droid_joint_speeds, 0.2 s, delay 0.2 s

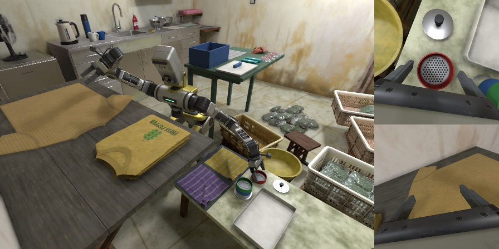R joints 130 33 -77 87 60 -106 -120, 514 -226 640, 81 -35 -46, -39 -92 1, 110. L joints -43 26 65 103 33 -79 -138, 80 671 46, 3 43 -90, 100 -7 0, 110. Torso joints 6. Base. Camera 1018 773 1003, -68 -47 -56, -56 83 -2

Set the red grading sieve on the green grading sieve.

[0.00, 0.00, 0.00, 0.00, 0.00, 0.00, 0.00, 0.00, 0.00, 0.00, -0.01, -0.02, -0.01, 0.02, 0.00, 0.00, 0.000, 0.000, 0.000, 0.00]
